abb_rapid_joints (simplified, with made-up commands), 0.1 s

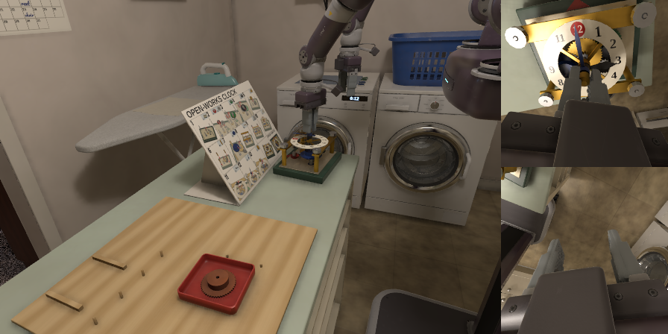R joints 17 31 28 95 0 26 -54, 432 -304 212, 0 0 -100, 60 -80 0, 60. L joints -31 56 30 53 -1 41 8, 494 -68 140, 1 0 -100, -40 -92 -1, 14. Torso joints 851. Base. Camera 208 851 478, 44 -78 -44, -88 -46 -6
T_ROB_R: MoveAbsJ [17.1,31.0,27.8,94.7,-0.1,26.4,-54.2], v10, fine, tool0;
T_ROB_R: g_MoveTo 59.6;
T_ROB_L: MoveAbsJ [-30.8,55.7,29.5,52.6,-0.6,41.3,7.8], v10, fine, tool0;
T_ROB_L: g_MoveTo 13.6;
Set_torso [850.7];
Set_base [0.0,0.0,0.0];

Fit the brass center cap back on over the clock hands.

T_ROB_R: MoveAbsJ [17.1,31.3,27.6,94.4,-0.1,26.6,-54.2], v20, fine, tool0;
T_ROB_L: MoveAbsJ [-30.7,57.2,29.2,51.6,-0.5,41.3,7.7], v60, fine, tool0;
T_ROB_L: g_MoveTo 0.0;
Set_base [0.0,-0.1,0.0];
